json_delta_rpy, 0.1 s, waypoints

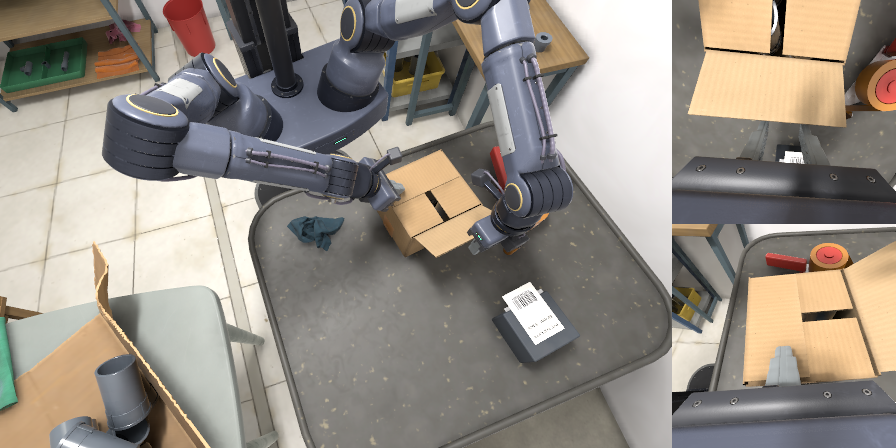R 395 106 152, 1 67 -74, 100 -1 0, 0. L 601 189 178, -1 0 -100, 0 100 0, 40. Base. Camera 708 -169 867, -38 14 -91, 44 90 -5

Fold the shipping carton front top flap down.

{"right": {"position": {"x": -1.7, "y": 0.9, "z": -2.9}, "rotation": {"roll": -0.4, "pitch": 0.2, "yaw": 0.0}}, "left": {"position": {"x": -15.7, "y": 2.1, "z": 5.0}, "rotation": {"roll": -0.1, "pitch": -0.6, "yaw": 0.1}}, "base": {"forward": -0.2, "left": 0.3, "turn_left": 0.0}}
